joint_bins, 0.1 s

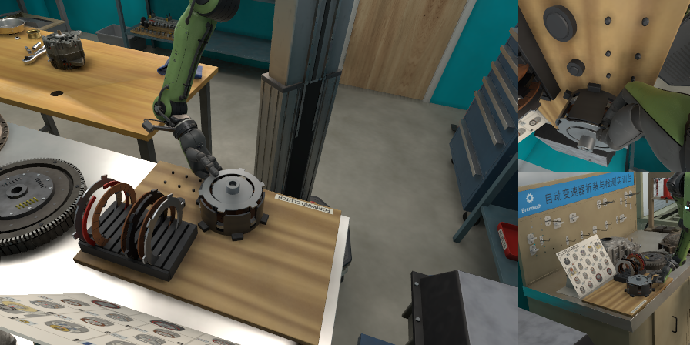R joints -40 30 36 66 -146, 90 -460 88, 99 4 14, 13 12 -98, 0, tips 15 41 123, 17 54 123, 6 44 65, -10 42 57. Torso joints 924. Base. Camera 594 -755 617, -57 49 -66, 60 80 7

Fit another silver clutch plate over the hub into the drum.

129 127 126 128 128 1 128 128 128 128 127 128 128 129 127 128 129 128 128 128 128 128
